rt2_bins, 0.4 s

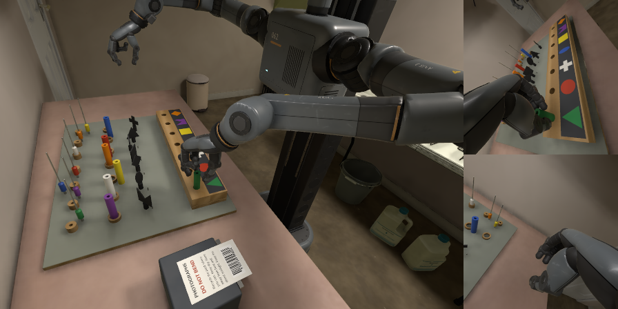R 558 -368 1021, 0 1 -100, 99 -10 0, 34, tips 16 21 123, 26 72 124, 6 73 125, -13 40 67. L 469 193 914, 14 7 -99, -48 88 -1, 21, tips 18 -27 123, 25 -58 123, 6 -72 125, -13 -42 60. Base. Camera 621 606 1315, -40 -69 -60, -90 43 10

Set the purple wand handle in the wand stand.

0 128 128 128 128 128 128 162 128 128 128 128 128 128 128 128 128 128 128 128 149 128 164 126 131 135 152 127 132 128 128 121 129 128 128 128 128 129 132 128 128 128
